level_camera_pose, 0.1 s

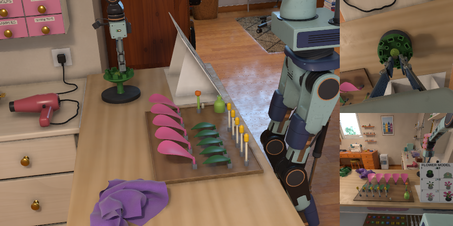R -232 614 1784, 0 100 0, -18 0 98, 21. Base. Camera 1527, -3 42 90, 100 7 0
R442654696500600500482500598021 B500500500

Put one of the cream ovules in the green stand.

hold
